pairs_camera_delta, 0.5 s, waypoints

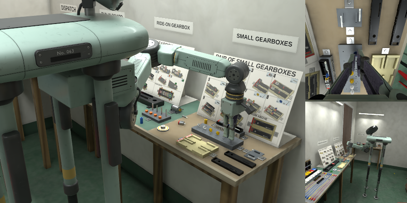R 297 124 1220, -1 92 39, -77 24 -59, 4. Base. Camera 628, -1 -93 -37

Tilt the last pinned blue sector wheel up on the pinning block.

position x=+12 y=-2 z=+4 rotation rx=+22.3 ry=-7.1 rz=+17.3 grip=-4 | base forward=+0 left=+0 turn_left=+0.0
